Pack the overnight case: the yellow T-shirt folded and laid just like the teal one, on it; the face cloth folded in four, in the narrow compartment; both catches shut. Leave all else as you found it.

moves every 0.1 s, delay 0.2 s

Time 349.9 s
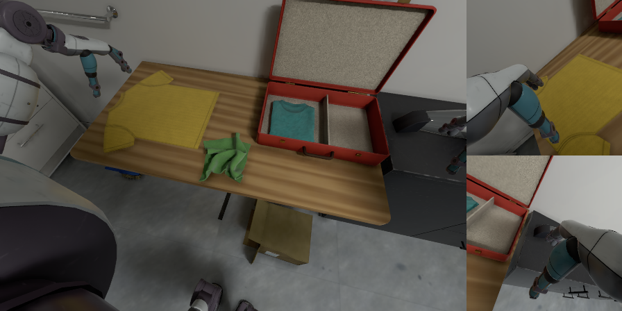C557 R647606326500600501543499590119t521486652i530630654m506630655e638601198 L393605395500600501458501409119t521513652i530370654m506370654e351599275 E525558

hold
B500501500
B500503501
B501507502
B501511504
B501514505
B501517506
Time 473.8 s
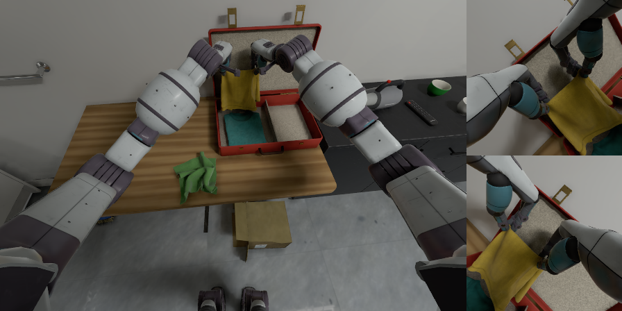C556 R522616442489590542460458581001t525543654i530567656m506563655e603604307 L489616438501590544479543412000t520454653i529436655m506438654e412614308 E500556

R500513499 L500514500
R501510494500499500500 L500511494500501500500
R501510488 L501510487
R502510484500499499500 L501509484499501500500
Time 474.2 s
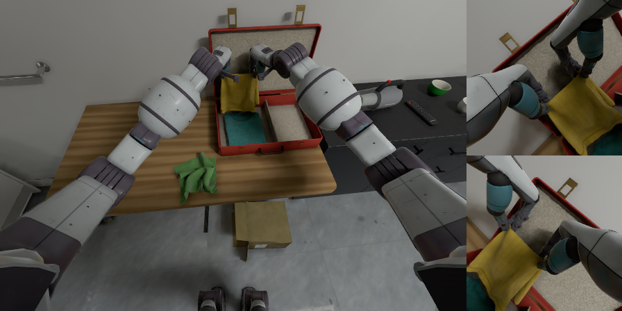C556 R521622444489590543460456580001t525544654i530567656m506563655e601606306 L489622440501589545479544413000t520454653i529436655m506438654e412616306 E500556

R502510483499499499500 L502509484498501500500
R502508486e510501492 L502509485
R502510487498499500500e509501493 L502510487498501501500
R502510487498499500500e508502493 L501509487
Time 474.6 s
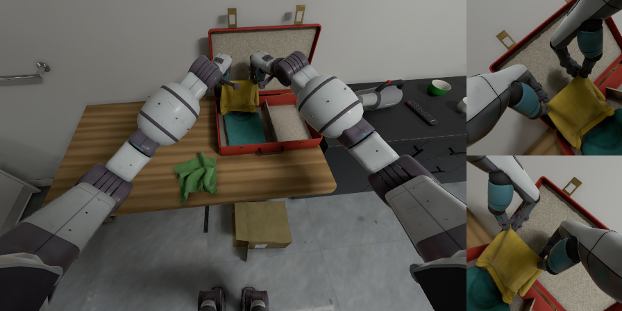C555 R522626438489590542458457580001t525544654i530567656m506563655e604608302 L489626434502590544477543413000t520454653i529436655m506438654e410619302 E500556

R502508488498499500500 L501508488498500500500
R502507488498500499500 L501508488498500500500
R502507489498500499500 L502507489498501500500
R502507490 L501507490
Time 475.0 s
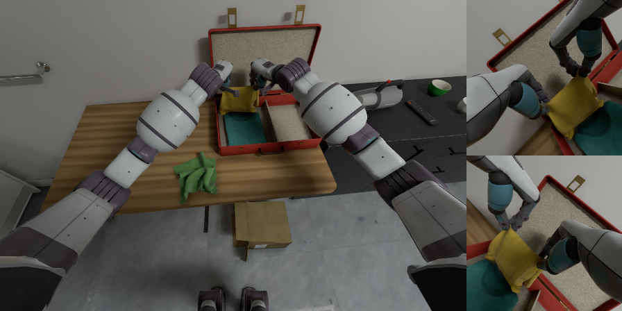C556 R523629432488591540457459580001t525544654i530567656m506563655e608609299 L490630428502591542477541412000t520454653i529436655m506438654e409621299 E500556

R502506491499499500500 L501507491
R501505492499499500500 L501506492499500500500
R501505493 L501505493498500500500
R501503496499500500500 L500502496
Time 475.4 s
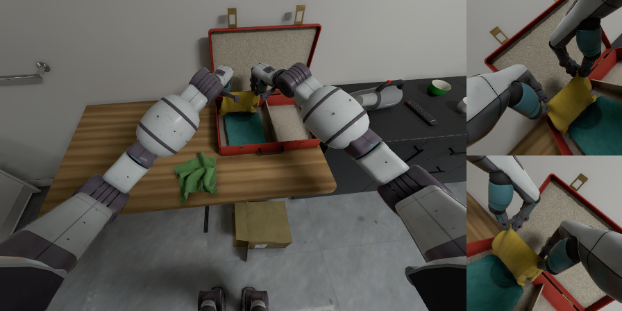C556 R523632428489592538457461581001t525543654i530567656m506563655e610610296 L490632424502592540476540411000t520454653i529436655m506438654e408623296 E500556

hold
hold
L500500500
hold
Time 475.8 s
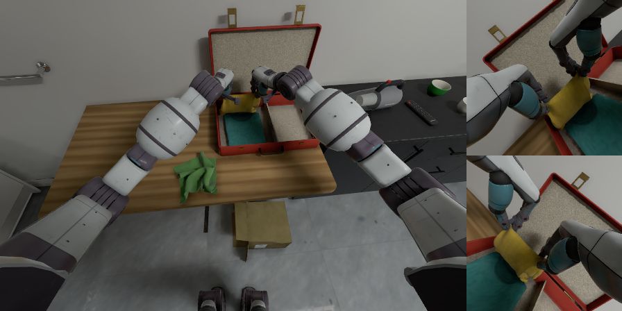C555 R524634426489592537456462581001t525543654i530567656m506563655e610611295 L491634422502592539476538411000t520454653i529436655m506438654e408624295 E500556

hold
hold
hold
hold
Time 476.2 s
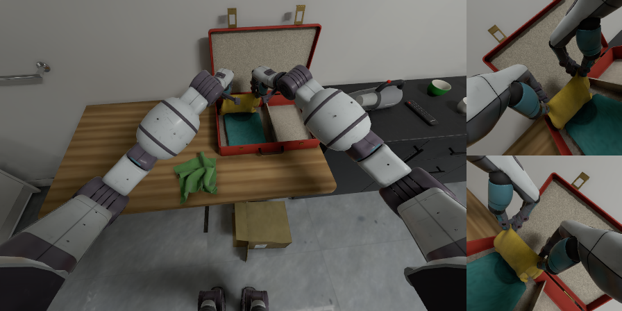C556 R524634426489592537456462581001t525543654i530567656m506563655e610611295 L491634422502592539476538411000t520454653i529436655m506438654e408624295 E500556

R500500500
hold
hold
hold
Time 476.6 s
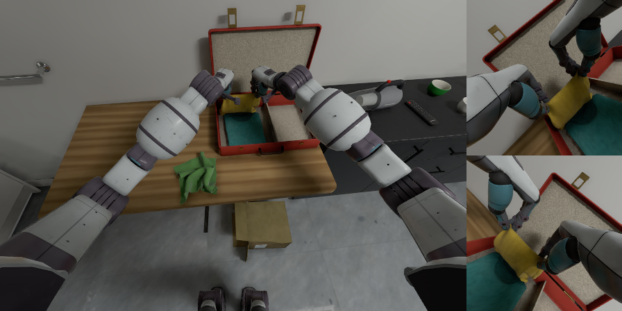C556 R524634426489592537456462581001t525543654i530567656m506563655e611611295 L491634422502592539476538411000t520454653i529436655m506438654e408624295 E500556

hold
hold
hold
hold
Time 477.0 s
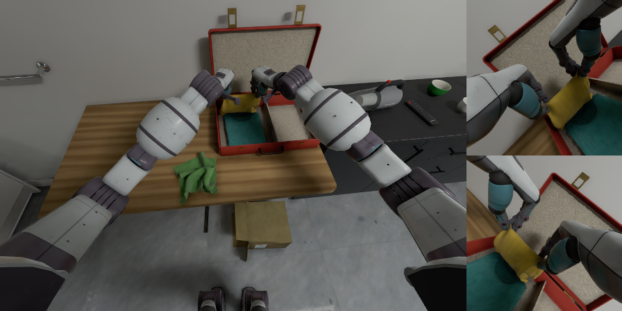C556 R524634426489592537456462581001t525543654i530567656m506563655e610611295 L491634422502592539476538411000t520454653i529436655m506438654e408624295 E500556

hold
hold
hold
hold
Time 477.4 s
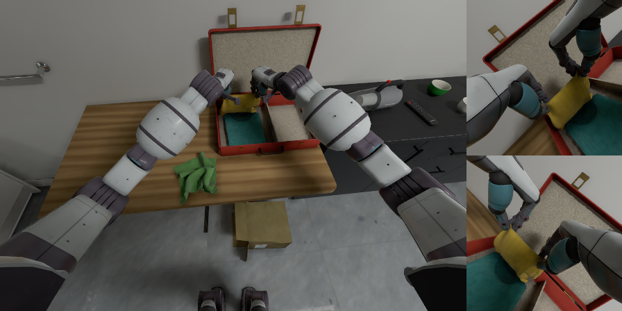C556 R524634426489592537456462581001t525543654i530567656m506563655e610611295 L491634422502592539476538411000t520454653i529436655m506438654e408624295 E500556

hold
hold
hold
hold
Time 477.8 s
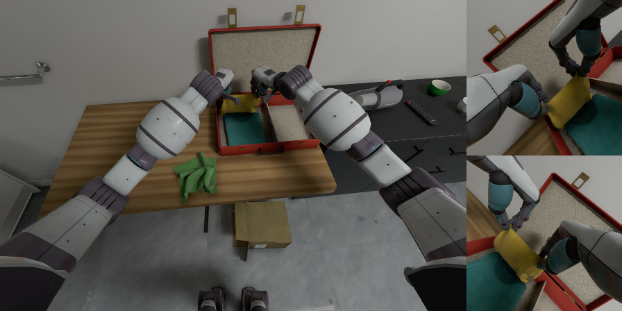C556 R524634426489592537456462581001t525543654i530567656m506563655e610611295 L491634422502592539476538411000t520454653i529436655m506438654e408624295 E500556

hold
hold
hold
hold
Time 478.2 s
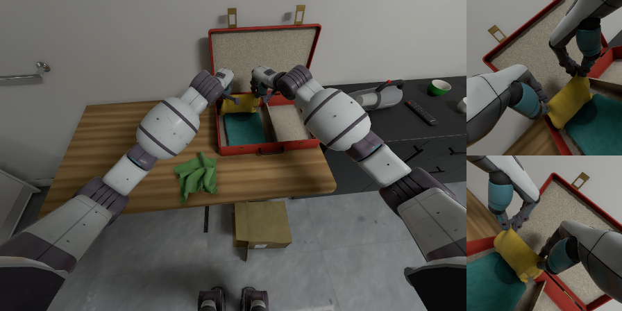C556 R524634426489592537456462581001t525543654i530567656m506563655e610611295 L491634422502592539476538411000t520454653i529436655m506438654e408624295 E500556

hold
hold
hold
R501502495499499499500 L501502495e496499499
